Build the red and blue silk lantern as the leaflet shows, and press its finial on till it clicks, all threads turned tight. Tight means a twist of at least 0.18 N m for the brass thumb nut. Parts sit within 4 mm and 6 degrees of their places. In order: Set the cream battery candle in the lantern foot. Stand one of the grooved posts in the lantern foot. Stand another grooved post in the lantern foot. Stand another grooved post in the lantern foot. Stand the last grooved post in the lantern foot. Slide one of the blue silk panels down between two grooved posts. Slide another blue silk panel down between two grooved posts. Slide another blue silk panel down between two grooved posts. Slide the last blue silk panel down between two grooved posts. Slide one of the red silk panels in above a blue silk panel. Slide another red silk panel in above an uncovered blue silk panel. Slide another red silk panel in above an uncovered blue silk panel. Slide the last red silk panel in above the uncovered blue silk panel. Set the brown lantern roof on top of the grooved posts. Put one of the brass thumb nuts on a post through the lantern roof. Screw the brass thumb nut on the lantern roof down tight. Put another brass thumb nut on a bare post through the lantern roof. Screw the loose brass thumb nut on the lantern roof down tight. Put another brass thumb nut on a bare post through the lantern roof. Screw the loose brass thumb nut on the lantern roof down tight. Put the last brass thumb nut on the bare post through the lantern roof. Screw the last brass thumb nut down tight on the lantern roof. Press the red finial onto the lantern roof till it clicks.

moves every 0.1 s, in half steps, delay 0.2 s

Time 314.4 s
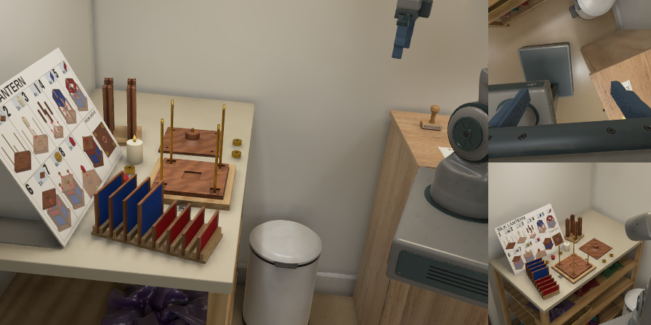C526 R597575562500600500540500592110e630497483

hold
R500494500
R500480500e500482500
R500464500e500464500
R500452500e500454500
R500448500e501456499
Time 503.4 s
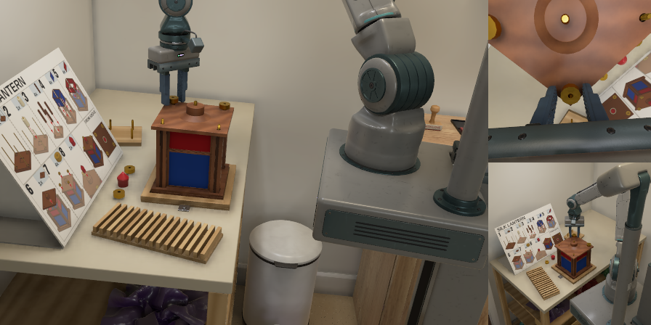C526 R467610544501600500428500431034e540504552

R501500501500600500500
R501498499500620500500
R503498500500622500500
R501498501500622500500e489486465
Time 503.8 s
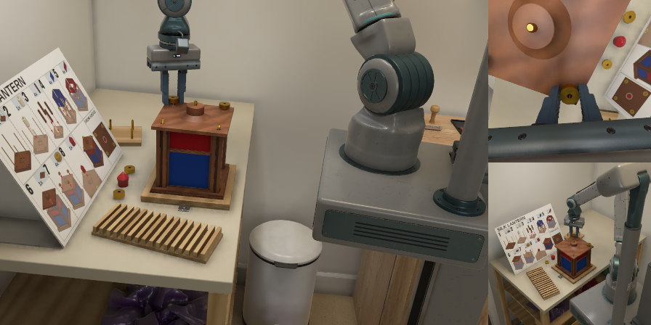C526 R467611544500600499405500470025e539502548

R501498501501622499500
R501498501501622499500
R501498501501622499500
R501498501500622500500
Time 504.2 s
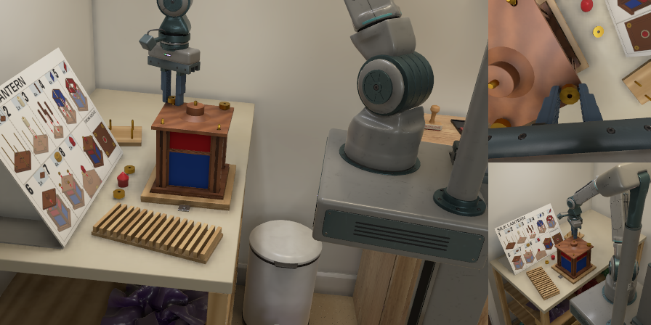C526 R467611544500600499417501556025e537499540

R501498501500622500500
R501498501499622499500
R501498501499622499500
R501498501501622499500
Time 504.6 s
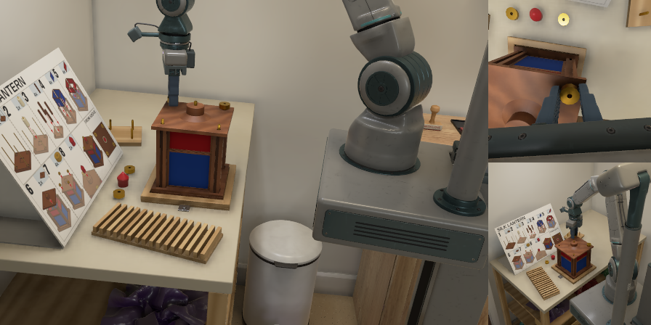C526 R467611544500600499492501600025e534496532

R501498501501622499500
R501498501500622500500e492498476
R501498501500622500500
R501498501500622500500
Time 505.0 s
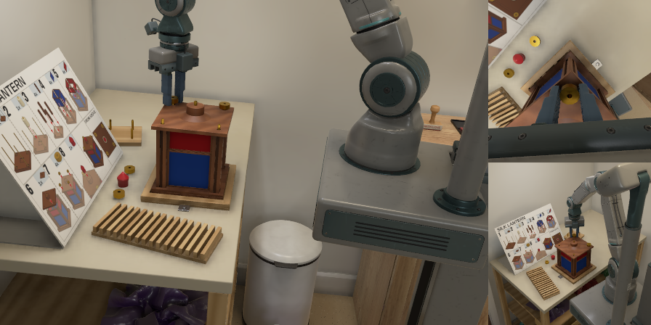C526 R467611544500600499573501568025e531496525

R501498501500622500500
R501498501500622500500
R501498501500622500500
R501498501500622500500
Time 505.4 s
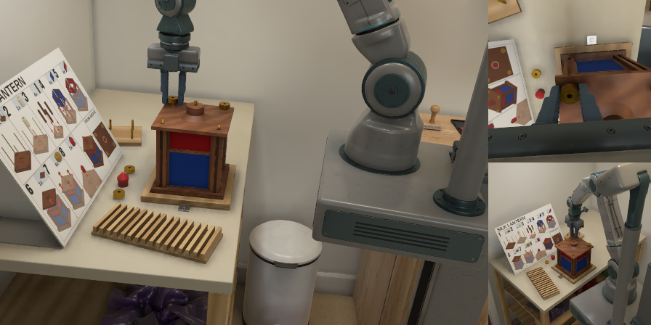C526 R467611544500600500600500496025e529495519

R501498501500622500500
R503498503499622499500
R501498501499606499510
R501498501501522499509
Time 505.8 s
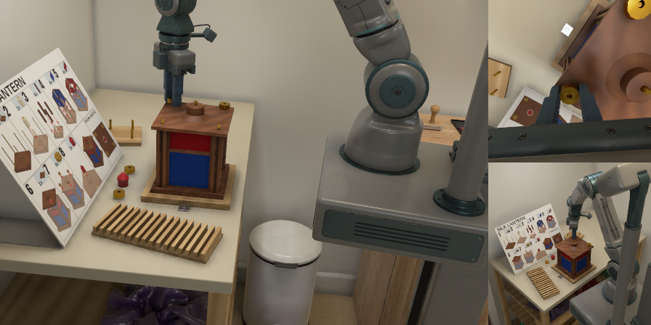C526 R466611544500600500559500419025e526496512

R503498500501432499500
R501500501500386500500e516494536
R500500500500378500500
R500500500500378500500
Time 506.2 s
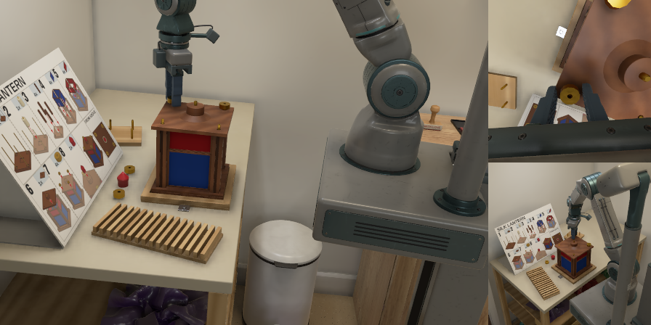C526 R467611544500600500552500415034e526496510

R500500497500378500500
R500500500500378500500
R500500500499378499500
R500500500499378499500
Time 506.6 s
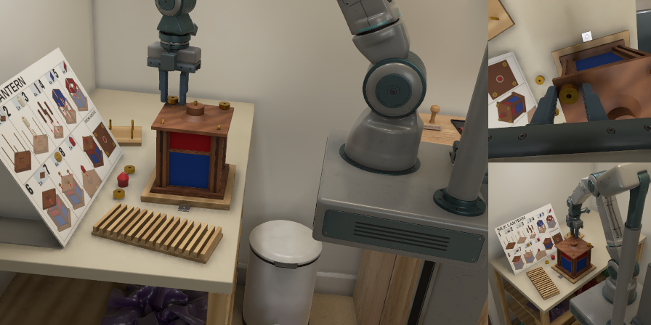C526 R467611544500600500597500477034e529495517

R500500500499378501500
R500500500499378501500
R500500500500378500500e513504536
R500502500500378500500
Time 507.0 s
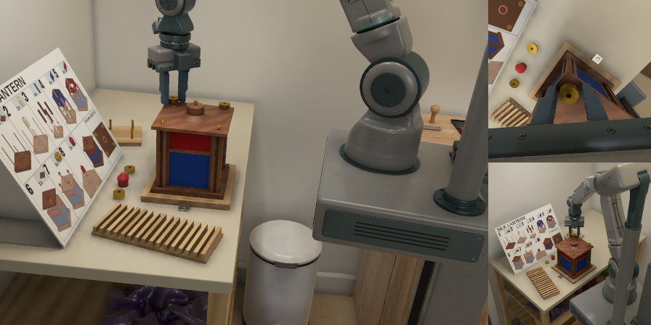C526 R467611544500600499579500562034e531495524

R500500500500380500500
R500500500500380500500
R500500500500378500500
R500500500500378500500
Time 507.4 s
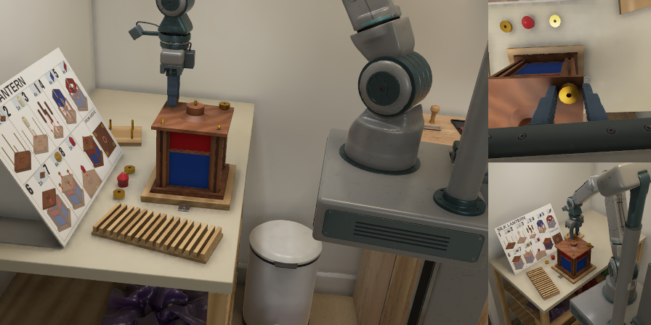C526 R467611544500600499490501599034e534496531

R500500500500378500500
R500500500500378500500
R500500500500378500500e514514543
R500500500499380501500
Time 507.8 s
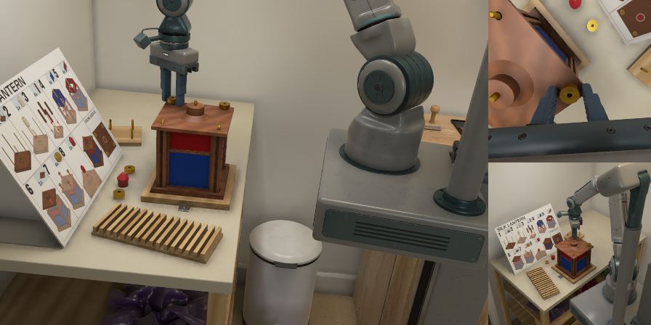C526 R467611544501600500416501554034e536498538

R501500501499380501500
R501500499500378500500
R501500499500386500500
R500500500500428500500
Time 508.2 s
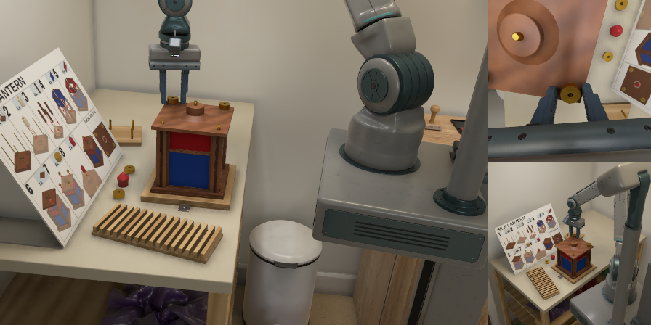C526 R467610544500600499405500468034e539501547

R500502500500474500500
R500500500500496500500
hold
hold
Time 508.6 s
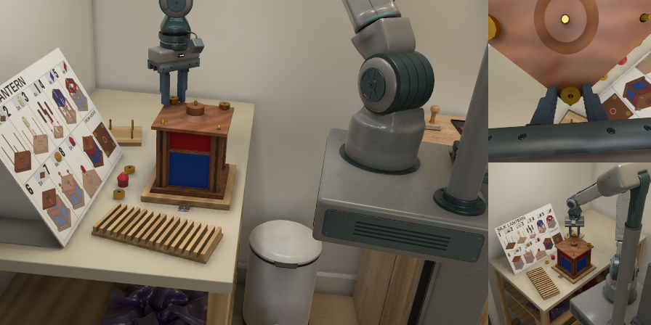C526 R467611544500600500428500431034e540504552

R500500500500550500466
R499500499500600500500
R499500499500622500500
R503500500500622500500
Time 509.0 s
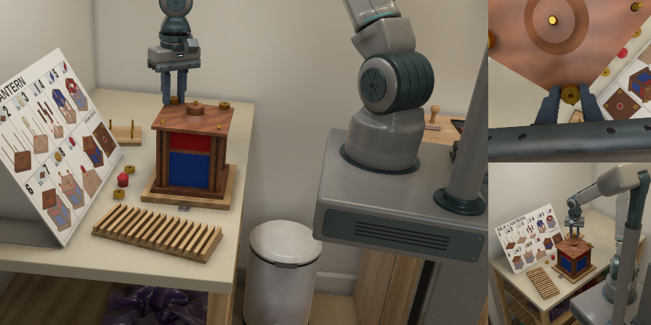C526 R467611544500600499419500441026e540503551

R503500500501622499500
R501500501501622499500
R501498501500622500500e490490469
R501498501500622500500
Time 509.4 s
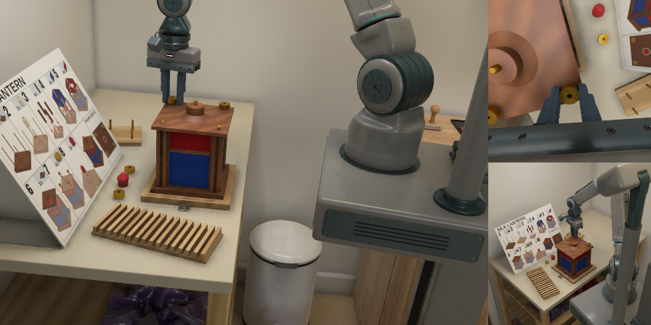C526 R467611544500600499407500537023e537499541

R501498501499622499500
R501498501499622499500
R501498501499622499500
R501498501499622499500
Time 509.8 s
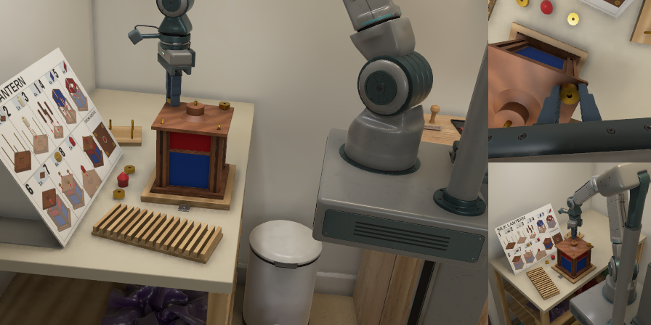C526 R467611544500600499470501596023e535497534

R501498501500622497500
R501498501501622499500
R501498501500622500500
R501498501500622500500
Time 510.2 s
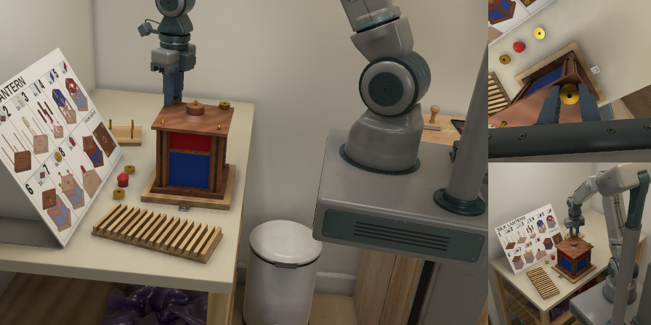C526 R467611544500600499556501583023e532496527

R501498501500622500500
R501498501501622499500e491500475
R501498501501622499500
R501498501500622500500
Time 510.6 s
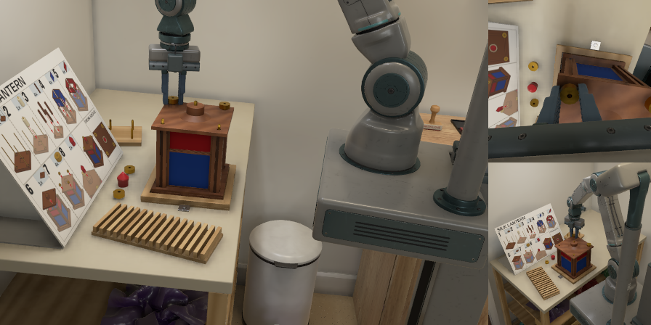C526 R467611544500600499600500507023e529495520

R501498501500622500500
R501498501499622499500
R501498501499622499500
R501498501501604499511
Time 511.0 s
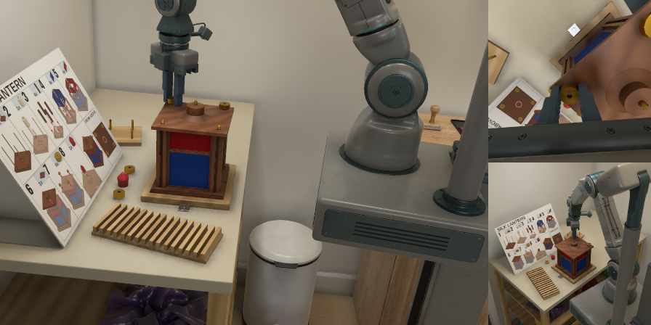C526 R467611544500600500568500426023e527496514

R501498501501522499500
R501498501500432500500
R501500501499386499500
R501500499500378500500
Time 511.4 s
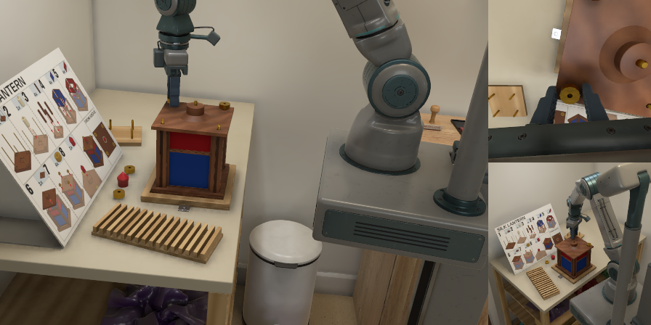C526 R467611544500600500533500405034e525496509

R500500497500378500500
R500500500500378500500
R499500501500378500500
R500502500500378500500
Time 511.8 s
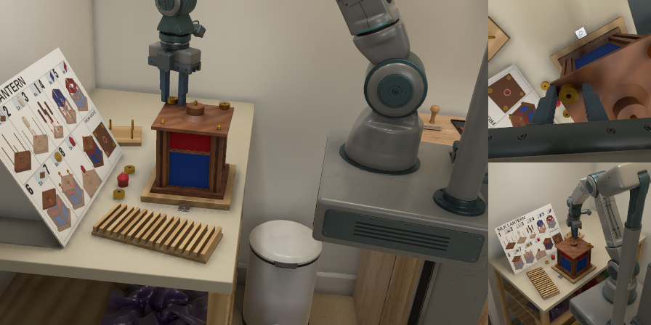C526 R467611544500600500594500466034e528495515

R501500499499378499500e514502538
R500500500499378499500
R499500501499378501500
R500500500499378501500
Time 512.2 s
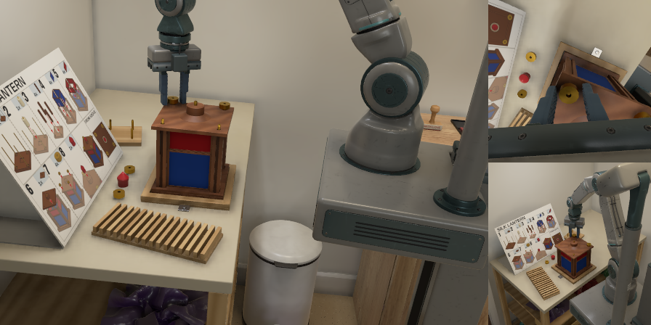C526 R467611544500600499585500553034e530495522

R501500499500378500500
R500500500500380500500
R500500500500380500500
R501500501500378500500
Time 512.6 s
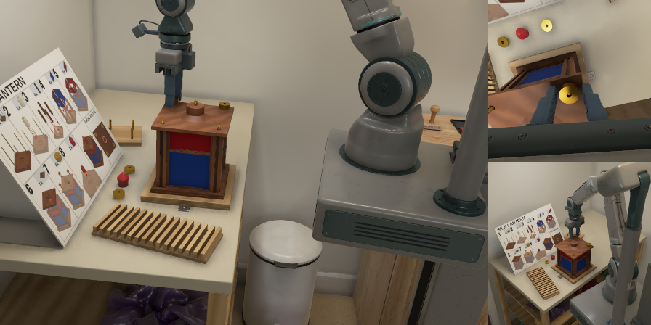C526 R467611544500600499512501599034e533496529

R500500500500378500500
R500500500500378500500e513512542
R500500500499378501500
R501500501499378501500
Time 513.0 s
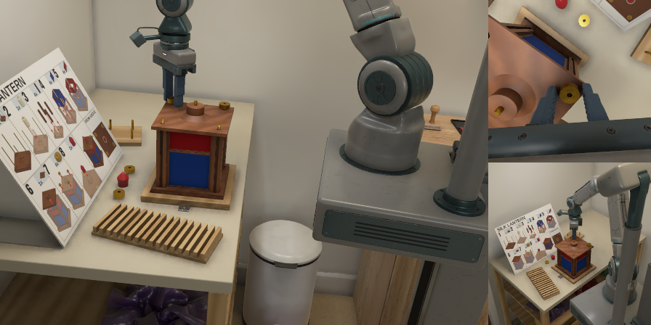C526 R467611544501600499430501571034e535498536

R500502500500378500500
R500502497500380500500
R500500500500380500500
R501500501499386501500
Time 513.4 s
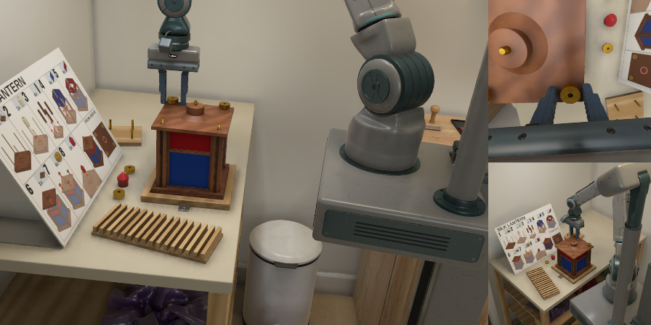C526 R467611544501600499400501500034e538501545

R500500500499428501500
R500500500500474500500
hold
hold
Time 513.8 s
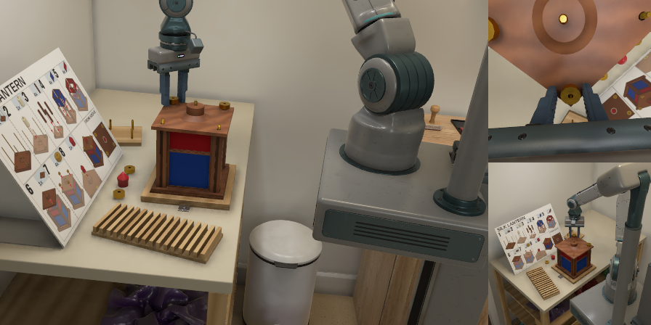C526 R467611544500600499427500431034e540504552

R500500500500550500466
R500500500500600500500
R500500497500620500500
R501500501500622500500
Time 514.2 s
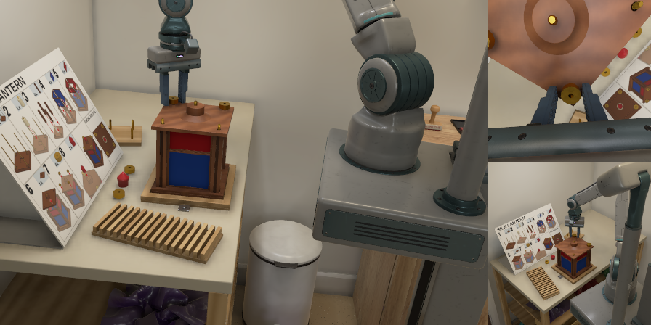C526 R467611544500600499413500450025e540503550

R501500501501622499500e489486465
R501500501501622499500
R501500501500622500500
R501500501500622500500
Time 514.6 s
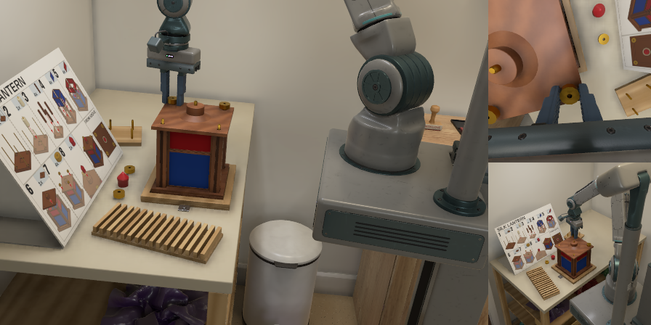C526 R467611544500600499407500536025e537500542

R501500501500622500500
R501498501500622497500
R501498501500622497500
R501498501500622500500
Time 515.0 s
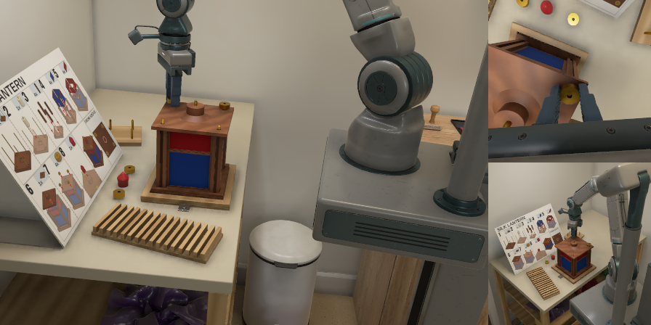C526 R467611544500600499470501595025e535497534

R501498501500622500500
R501498501500622500500
R501498501500622500500
R501498501500622500500
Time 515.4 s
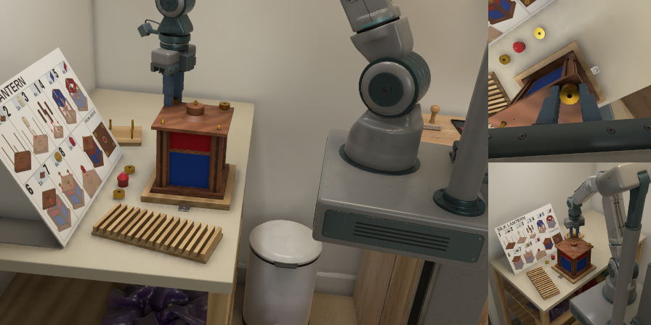C526 R467611544500600499547501589024e532496527

R501498501501622499500e491500475
R501498501501622499500
R501498501500622500500
R501498501500622500500
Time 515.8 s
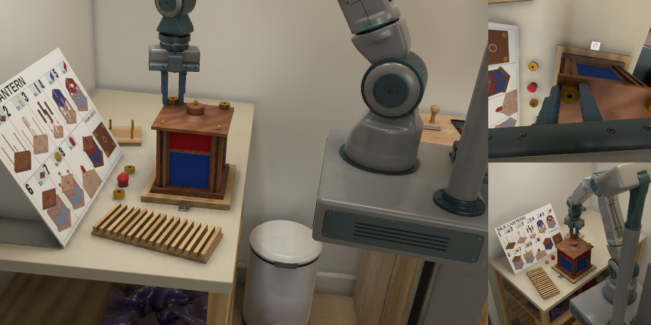C526 R467611544500600500600500508024e530496520

R501498501500622500500
R501498501500622500500
R501498501501622499500
R501498501501606499510
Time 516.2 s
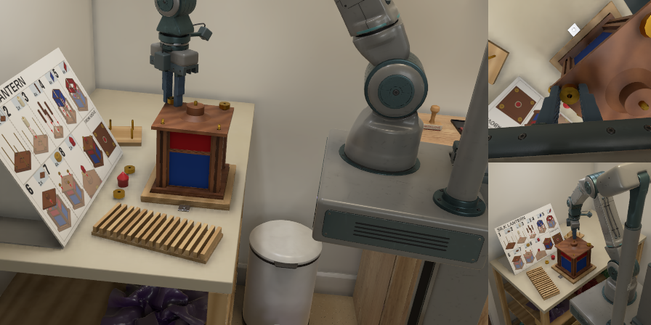C526 R467611544500600499576500435024e527496514

R501498501500522500500
R503500500500432500500
R501500501500386500500
R500500500500378500500
